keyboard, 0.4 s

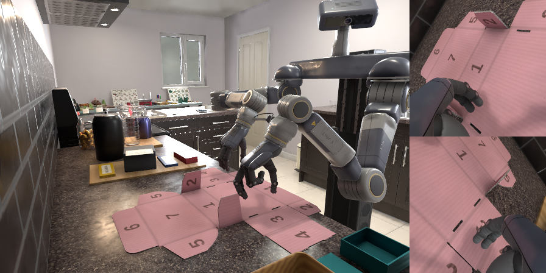R 101 301 896, 3 98 19, -80 13 -58, 62, tips 15 8 124, 24 85 125, 6 86 125, -10 40 66, -22 39 60. L 139 296 646, 13 99 -8, 99 -13 1, 63, tips 15 -8 124, 24 -86 125, 6 -86 125, -10 -40 66, -21 -39 60. Base. Camera 350, 0 22 98, 100 2 0

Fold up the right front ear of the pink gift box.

R> d19 f8 w47 i1 e5 j1 L> d45 w25 index -1 0 0
